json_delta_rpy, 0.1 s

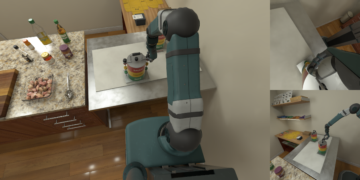R 645 19 239, 55 24 -80, -74 -32 -60, 9, tips 16 37 123, 24 60 125, 6 62 126. Base. Head -4 62. Camera 3 167 934, 46 -3 -88, -7 -100 0

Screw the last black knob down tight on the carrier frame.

{"arm": {"position": {"x": -1.4, "y": -0.2, "z": 1.9}, "rotation": {"roll": 0.0, "pitch": 0.1, "yaw": -1.1}, "grip": 0.13, "thumb": {"thumb_x": -0.6, "thumb_y": -3.8, "thumb_z": 0.6}, "index": {"index_x": 0.4, "index_y": 3.4, "index_z": 0.4}, "middle": {"middle_x": 0.0, "middle_y": 2.8, "middle_z": 0.1}}}
